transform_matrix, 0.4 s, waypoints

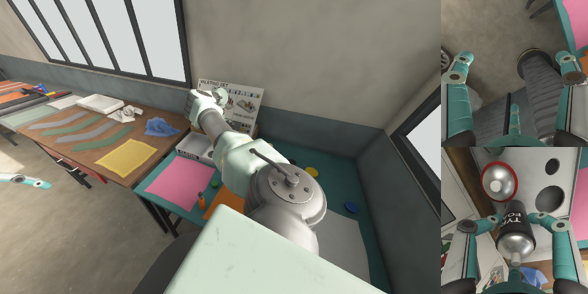R 427 -682 120, -1 0 -100, 62 79 -1, 45, tips 0 -30 146, 28 17 146, -26 15 146. L 550 46 347, 0 0 -100, 0 -100 0, 142, tips 0 82 147, 71 -41 147, -71 -41 147. Base. Head -60 42. Camera 70 -76 664, 37 -64 -67, -87 -50 0
right matrix: -0.786 0.618 -0.007 0.427 0.618 0.786 -0.002 -0.682 0.004 -0.006 -1.000 0.120; gripper: 0.045; thumb: 0.000 -0.030 0.146; index: 0.028 0.017 0.146; middle: -0.026 0.015 0.146
left matrix: 1.000 0.003 -0.001 0.550 0.003 -1.000 0.000 0.046 -0.001 0.000 -1.000 0.347; gripper: 0.142; thumb: 0.000 0.082 0.147; index: 0.071 -0.041 0.147; middle: -0.071 -0.041 0.147
base: 0.000 0.000 0.000
head: -1.047 0.732

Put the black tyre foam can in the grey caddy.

right matrix: -0.786 0.619 -0.005 0.427 0.619 0.786 -0.002 -0.681 0.003 -0.005 -1.000 0.106; gripper: 0.030; thumb: 0.000 -0.005 0.136; index: -0.001 -0.002 0.131; middle: 0.001 -0.003 0.132
left matrix: 1.000 0.003 0.000 0.550 0.003 -1.000 -0.001 0.046 0.000 0.001 -1.000 0.348
